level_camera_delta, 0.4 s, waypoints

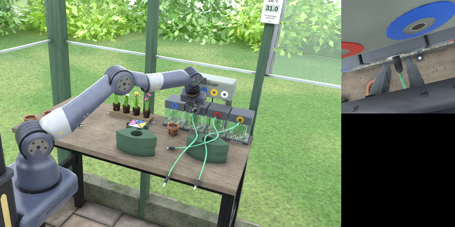R 159 610 1431, 17 88 44, 93 -1 -36, 29. Base. Camera 746, 3 41 91, 100 -7 0

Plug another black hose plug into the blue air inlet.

R445479490495521503500 B500500500
